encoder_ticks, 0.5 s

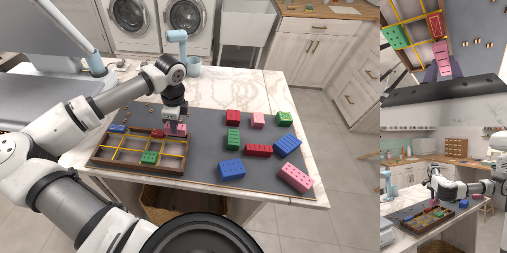R joints -76 94 83 118 84 94 48, 651 125 978, 1 0 -100, 100 -1 1, 29. Torso joints 662. Base. Head 9 49. Camera 247 12 1451, 65 10 -75, 15 -99 0
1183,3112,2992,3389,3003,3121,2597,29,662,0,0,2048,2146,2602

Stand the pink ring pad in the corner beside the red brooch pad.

1182,3092,3027,3397,3037,3099,2594,0,662,0,0,2048,2146,2602
